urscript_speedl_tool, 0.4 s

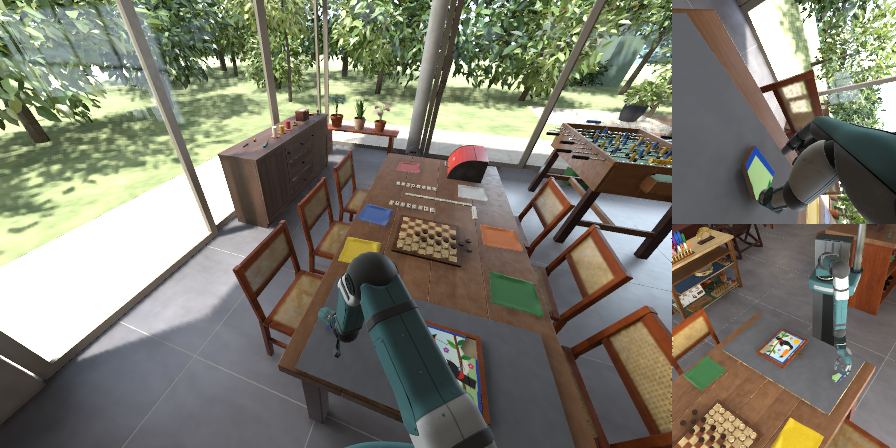R -10 892 545, 28 86 43, -82 -2 57, 37, tips 15 11 125, 15 83 126, 6 43 74. Base. Camera 1715, 0 61 80, 100 0 0

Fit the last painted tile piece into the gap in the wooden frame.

speedl(in_tool([0.007, 0.001, 0.075, 0.02, 0.00, 0.03]), a=5)
rq_move(158)
set_thumb([0.001, 0.006, 0.000])
set_index([0.000, -0.004, 0.000])
set_middle([0.000, 0.000, 0.000])
set_base([0.000, 0.000, 0.000])
